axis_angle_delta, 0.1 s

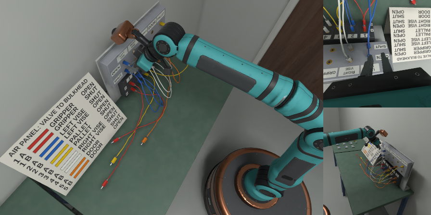R 833 169 292, 58 22 -79, -36 93 -1, 23. Camera 429 518 897, 29 -39 -87, -78 -62 2

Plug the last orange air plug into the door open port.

position: -4.3 2.2 -2.4; rotation: -0.01 0.03 1.00 18.3
